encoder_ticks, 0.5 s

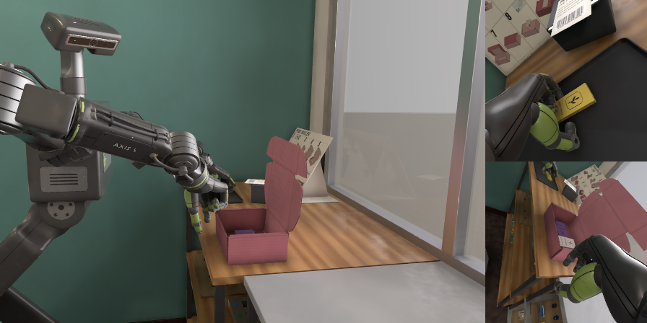R joints 23 110 -35 125 143 -38 -64, 334 -301 154, 9 15 -99, 49 86 17, 18, tips 15 24 124, 15 70 125, 6 44 75, -10 40 66, -21 39 59. L joints 69 79 -90 85 75 -33 19, 494 511 1, 1 1 -100, -100 -8 -1, 28, tips 16 -17 107, 16 -77 108, 6 -44 74, -10 -40 66, -21 -40 59. Torso joints 350. Base. Camera 245 -1168 444, 20 97 -17, 98 -20 2
2304,3299,1646,3475,3673,1614,1320,18,15,24,124,15,70,125,6,44,75,-10,40,66,-21,39,59,2829,2950,1029,3017,2903,1673,2264,28,16,-17,107,16,-77,108,6,-44,74,-10,-40,66,-21,-40,59,350,0,0,2048

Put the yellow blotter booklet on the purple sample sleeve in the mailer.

2304,3299,1647,3475,3673,1614,1320,18,15,24,124,15,70,125,6,44,75,-10,40,66,-21,39,59,2829,2949,1029,3016,2905,1674,2262,19,17,-23,107,18,-67,108,6,-44,74,-10,-40,66,-21,-40,59,350,0,0,2048
